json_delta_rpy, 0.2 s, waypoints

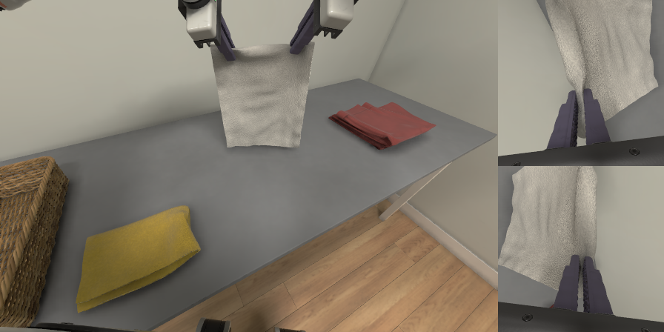R 689 -58 1123, 66 26 -71, 72 5 69, 7. L 677 109 1107, 70 -15 -70, -71 -5 -70, 10. Base. Head 6 46. Camera 150 8 1234, 69 7 -72, 10 -100 0

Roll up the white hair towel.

{"right": {"position": {"x": 0.0, "y": 0.0, "z": 0.2}, "grip": 0.05}, "left": {"position": {"x": 0.0, "y": 0.0, "z": 0.2}, "rotation": {"roll": 0.0, "pitch": -0.2, "yaw": 0.0}, "grip": 0.06}}
